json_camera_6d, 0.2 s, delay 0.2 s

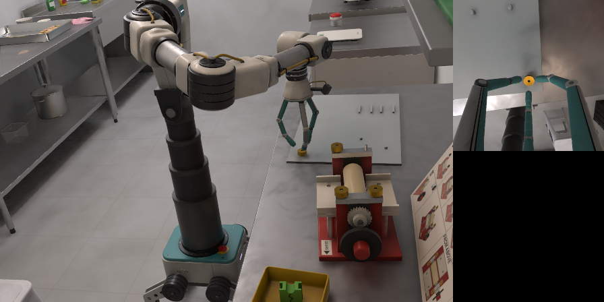R 220 -23 1454, 14 88 46, -78 38 -50, 35, tips 0 -24 199, 21 12 199, -20 12 199. Base. Camera 727, -13 -88 -46
{"arm": {"position": [0.220, -0.023, 1.454], "rotation": [0.608, 0.290, -0.739, -0.782, 0.377, -0.496], "gripper": 0.035, "thumb": [0.000, -0.024, 0.199], "index": [0.021, 0.012, 0.199], "middle": [-0.020, 0.012, 0.199]}, "base": [0.000, 0.000, 0.000]}

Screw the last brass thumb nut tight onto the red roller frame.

{"arm": {"position": [0.223, -0.007, 1.462], "rotation": [0.606, 0.291, -0.740, -0.784, 0.377, -0.494], "gripper": 0.035, "thumb": [0.000, -0.024, 0.199], "index": [0.021, 0.012, 0.199], "middle": [-0.020, 0.013, 0.199]}, "base": [0.000, 0.000, 0.000]}
